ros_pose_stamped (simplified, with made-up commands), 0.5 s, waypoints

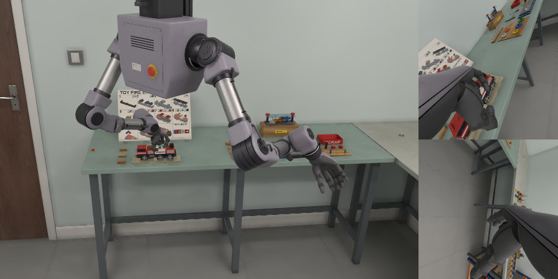R 320 -550 191, -23 -60 -76, 95 2 -30, 96, tips 15 -12 123, 26 105 124, 5 106 125, -16 106 122, -40 102 103. L 229 302 99, -1 1 -100, -98 -22 0, 19, tips 15 -23 108, 23 -70 110, 5 -44 74, -11 -40 66, -27 -38 59. Base. Camera -951 -1116 934, 68 62 -39, 68 -73 2
right_pose: {position: {x: 0.3204, y: -0.5503, z: 0.1914}, orientation: {x: 0.622, y: 0.703, z: -0.322, w: 0.122}}
right_gripper: {position: 0.0960}
right_thumb: {thumb_x: 0.0150, thumb_y: -0.0121, thumb_z: 0.1231}
right_index: {index_x: 0.0259, index_y: 0.1054, index_z: 0.1244}
right_middle: {middle_x: 0.0050, middle_y: 0.1063, middle_z: 0.1253}
right_ring: {ring_x: -0.0161, ring_y: 0.1062, ring_z: 0.1217}
right_little: {little_x: -0.0397, little_y: 0.1020, little_z: 0.1032}
left_pose: {position: {x: 0.2293, y: 0.3025, z: 0.0992}, orientation: {x: -0.781, y: 0.624, z: 0.004, w: 0.001}}
left_gripper: {position: 0.0186}
left_thumb: {thumb_x: 0.0153, thumb_y: -0.0232, thumb_z: 0.1082}
left_index: {index_x: 0.0230, index_y: -0.0702, index_z: 0.1097}
left_middle: {middle_x: 0.0050, middle_y: -0.0436, middle_z: 0.0742}
left_ring: {ring_x: -0.0113, ring_y: -0.0401, ring_z: 0.0661}
left_little: {little_x: -0.0271, little_y: -0.0378, little_z: 0.0592}
base: {forward: 0.0000, left: 0.0000, turn_left: 0.000}

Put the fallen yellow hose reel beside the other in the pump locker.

right_pose: {position: {x: 0.3212, y: -0.5513, z: 0.1921}, orientation: {x: 0.622, y: 0.702, z: -0.324, w: 0.123}}
right_thumb: {thumb_x: 0.0150, thumb_y: -0.0120, thumb_z: 0.1231}
right_ring: {ring_x: -0.0161, ring_y: 0.1062, ring_z: 0.1218}
left_pose: {position: {x: 0.2302, y: 0.3015, z: 0.0992}, orientation: {x: -0.781, y: 0.624, z: 0.003, w: 0.001}}
left_gripper: {position: 0.0185}
left_thumb: {thumb_x: 0.0154, thumb_y: -0.0231, thumb_z: 0.1082}
left_index: {index_x: 0.0228, index_y: -0.0703, index_z: 0.1096}
left_middle: {middle_x: 0.0050, middle_y: -0.0435, middle_z: 0.0742}
left_ring: {ring_x: -0.0115, ring_y: -0.0401, ring_z: 0.0654}
left_little: {little_x: -0.0274, little_y: -0.0377, little_z: 0.0589}
base: {forward: -0.0454, left: 0.0669, turn_left: -0.117}
